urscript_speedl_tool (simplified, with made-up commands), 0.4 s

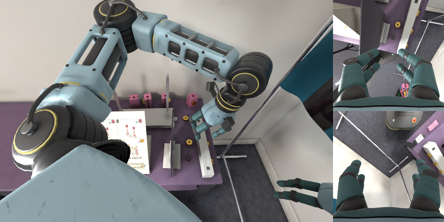R 350 429 25, 0 100 0, -72 0 69, 112, tips 19 -66 131, 19 66 131, -19 66 131, -19 -66 131. L 119 388 228, -16 99 4, 97 15 20, 39, tips 19 28 131, 19 -28 131, -19 -28 131, -19 28 131. Base. Head 44 52. Camera 1414, 0 79 62, 100 0 0

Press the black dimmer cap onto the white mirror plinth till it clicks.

right: speedl(in_tool([0.000, 0.000, 0.000, 0.00, 0.00, 0.00]), a=5)
right: rq_move(0)
right: set_thumb([0.000, 0.000, 0.000])
right: set_index([0.000, 0.000, 0.000])
right: set_middle([0.000, 0.000, 0.000])
right: set_ring([0.000, 0.000, 0.000])
left: speedl(in_tool([0.006, 0.024, 0.125, -0.11, -0.01, 1.07]), a=5)
left: rq_move(165)
left: set_thumb([0.000, 0.000, 0.000])
left: set_index([0.000, 0.000, 0.000])
left: set_middle([0.000, 0.000, 0.000])
left: set_ring([0.000, 0.000, 0.000])
set_base([0.000, 0.000, 0.000])
set_head([0.00, 0.00])
